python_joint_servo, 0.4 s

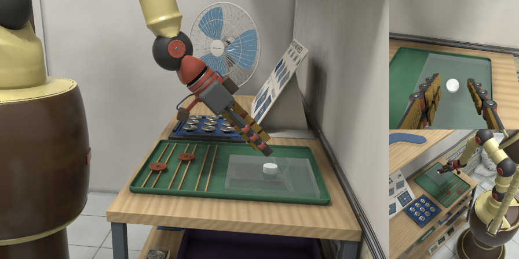R joints 23 9 53 101 -35 -28 14, 607 -169 98, 69 -1 -73, -1 -100 1, 52. Torso joints 257. Camera 394 -989 388, 8 95 -30, 100 -8 0
arm.servo_j([0.407, 0.150, 0.916, 1.759, -0.604, -0.480, 0.245])
arm.gripper.move(0.052)
torso.move(0.257)

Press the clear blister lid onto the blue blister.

arm.servo_j([0.387, 0.230, 0.951, 1.675, -0.545, -0.502, 0.201])
